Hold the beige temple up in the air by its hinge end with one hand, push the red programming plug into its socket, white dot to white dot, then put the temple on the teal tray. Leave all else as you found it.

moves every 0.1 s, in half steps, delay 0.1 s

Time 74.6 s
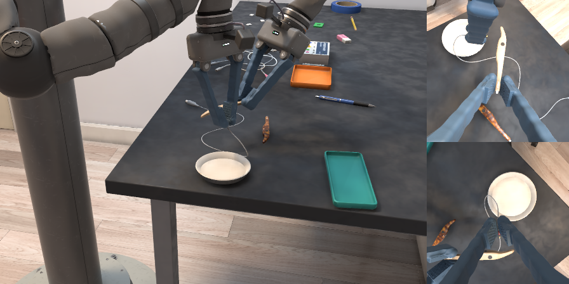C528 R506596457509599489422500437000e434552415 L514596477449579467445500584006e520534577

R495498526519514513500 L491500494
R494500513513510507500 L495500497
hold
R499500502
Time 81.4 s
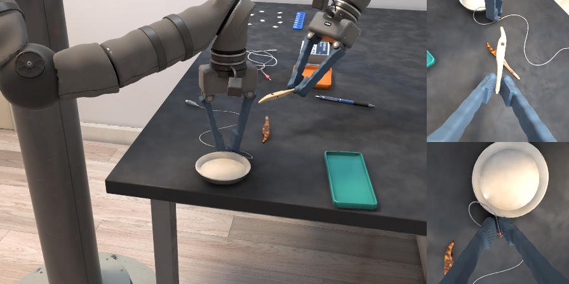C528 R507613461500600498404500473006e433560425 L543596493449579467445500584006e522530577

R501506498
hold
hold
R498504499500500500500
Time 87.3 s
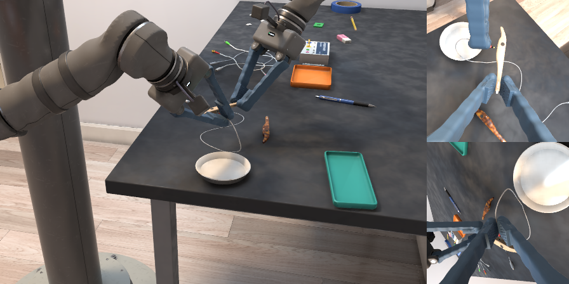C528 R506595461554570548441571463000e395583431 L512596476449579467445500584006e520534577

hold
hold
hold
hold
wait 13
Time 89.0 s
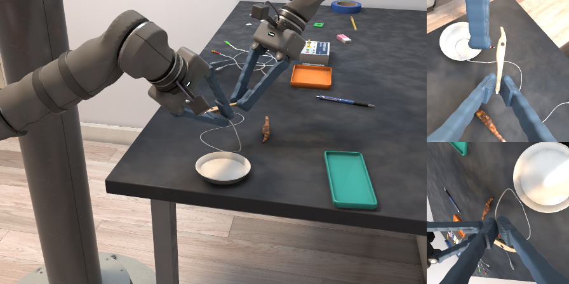C528 R506595461554570548441571463000e395583431 L512596476449579467445500584006e520534577

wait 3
R499500496495496505500 L494502498497496503500
R498502491491490512500 L489504495497492505500
R495502486487486517500 L484508492494486509500
R491504481484484521500 L480510489494484509500
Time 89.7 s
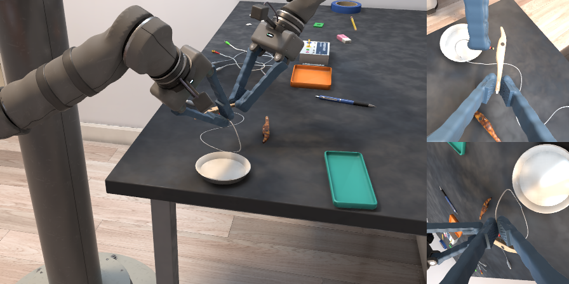C528 R506595460549573547439567458000e397581429 L511596476448578464443500582006e520535578

R489504480482482520500 L476510488491482510500
R487504480482482520500 L475510485491482510500
R487504480482482520500 L475510485492482508500
R487504480480482520500 L473510485492482508500
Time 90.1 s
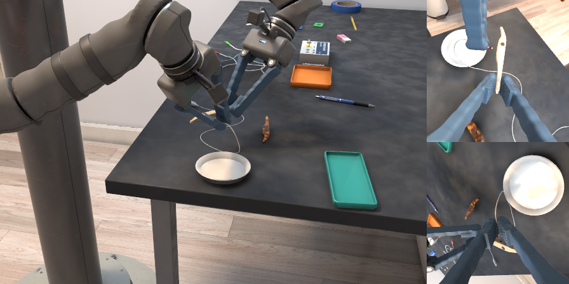C528 R504596456534583543437555445000e404575421 L507598473448573455434500575006e518539581

R486504482480482520500e542464474 L473510485490482508500
R486504484480482520500 L473510485489482510500
R486504484480482520500 L474510483489484510500
R486504482479482517500 L476508483490484508500
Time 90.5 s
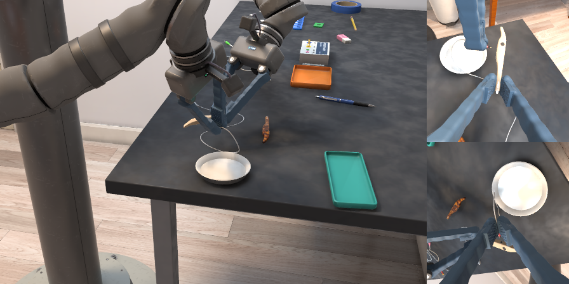C528 R501596453519591535438540432000e411568415 L502600470450567445426500568006e515544586

R486504482477482517500 L474510483490482508500
R484504483477482517500 L474510483490482508500
R484504483477484515500 L474510483490482508500
R484504483477484515500 L474508483490482508500
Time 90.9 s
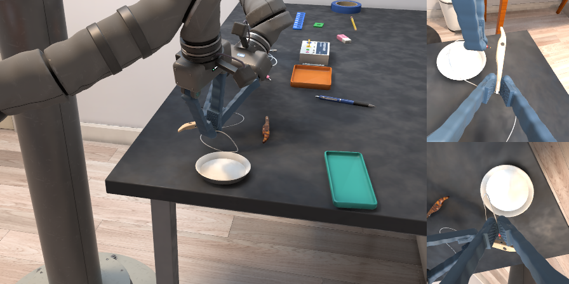C528 R499597450506597524443523421000e418561411 L497602467453561436420500559006e512549589

R483504485477482515500 L474510483490482506500
R485504488477482515500e530472496 L476508483490482506500
R486502492480484511500 L479506486490486506500
R489502495483488508500 L484504490491488504500
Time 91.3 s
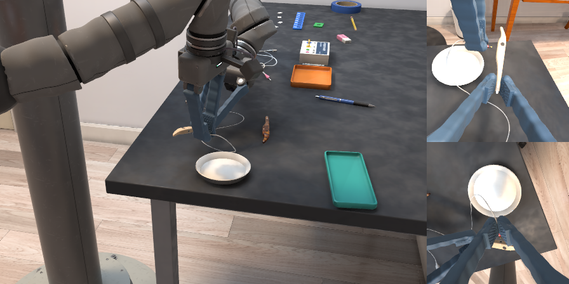C528 R496598448496599510450507413000e423555409 L493603464458555428414500550006e508553592

R492502498488492505500 L491502494
R496500499
hold
hold
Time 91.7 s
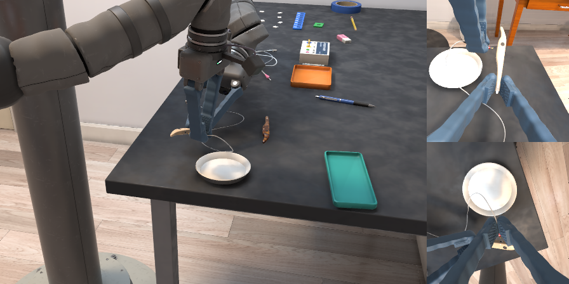C528 R494598447493600503454500411000e426553409 L491604463461553425412501547006e505556594

hold
hold
hold
hold
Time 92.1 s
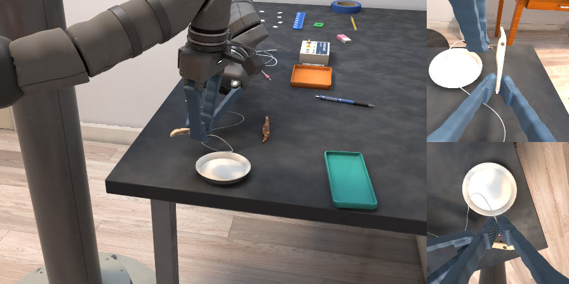C528 R494598447493600503454500411000e426552409 L491604463461553425412501547006e505556594

hold
hold
hold
hold
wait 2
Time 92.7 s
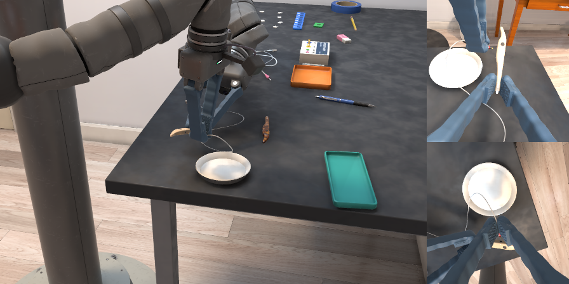C528 R494598447493600503454500411000e426552409 L491604463461553425412501547006e505556594

hold
hold
R499500502500502500500 L499504498495500505500
R498498501 L499506498488500507500
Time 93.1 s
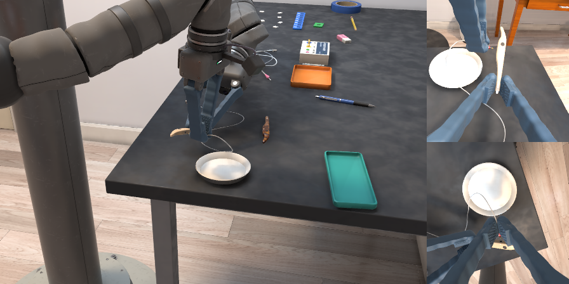C528 R494598447493600503454500411000e426552409 L491604463461552425412501547006e505556594

R496496501 L497508495480500511500
R496494501500502500500 L497506495477498510500
R496494501 L498506493478500511500
R498496501499502498500 L499506496483500508500
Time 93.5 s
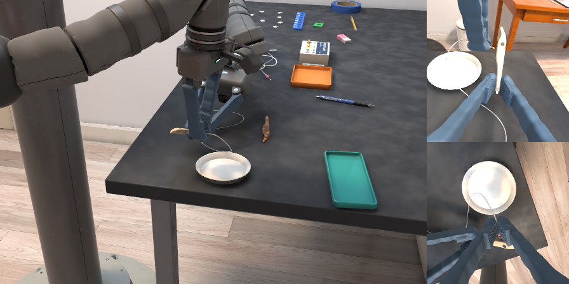C528 R494597447493600503453500412000e426552408 L491605462457541419412500547006e501561594

R498498501 L499504496490500506500
R498500501500502500500
hold
hold
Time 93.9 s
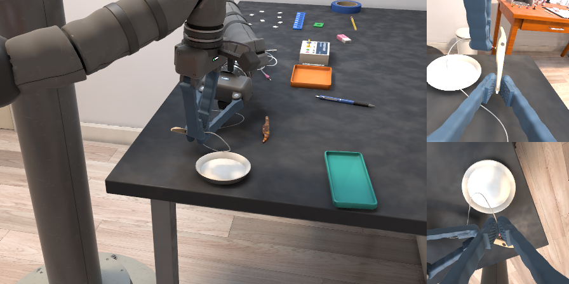C528 R493597448494600503452500412000e426552408 L490606461456535417412500547006e496566594

hold
hold
R498500501
hold
R495500503
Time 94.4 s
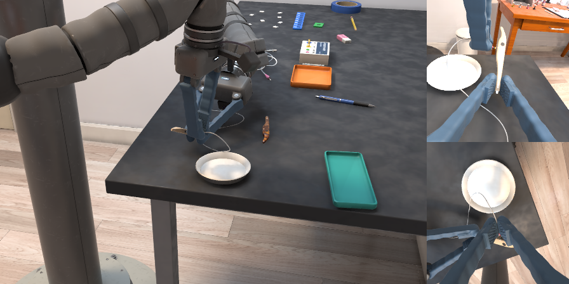C528 R493597448494600503452500412000e426552408 L490606461456535417412500547006e496566594

R495500503
R495500503
hold
hold
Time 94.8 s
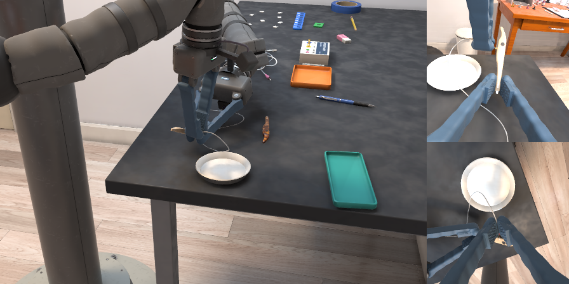C528 R492597448494600503452500412000e425552407 L490606461456535417412500547006e496566594

hold
hold
hold
hold
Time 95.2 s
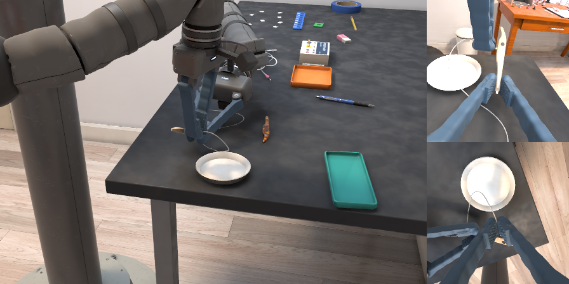C528 R492597448493600503452500412000e425552407 L490606461456535417412500547006e496566594

hold
R507498496
R514498493 L502500501501500498500
L505500503510504494500
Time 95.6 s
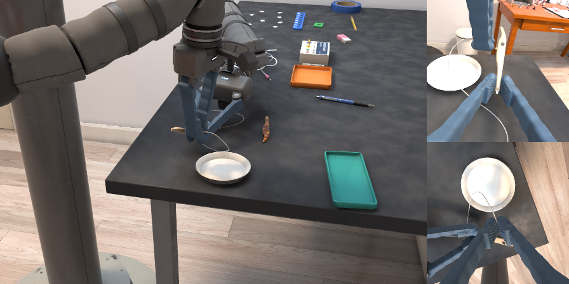C528 R493597448493600503452500412000e425551407 L490606461456535417412500547006e496566594

R505498497499500498500 L509502505517508490500
R496496501494500490500e485514500 L513506506526512486500
R486496507491502481500 L515510506532514482500
R476498512486504474500 L519510505534514480500
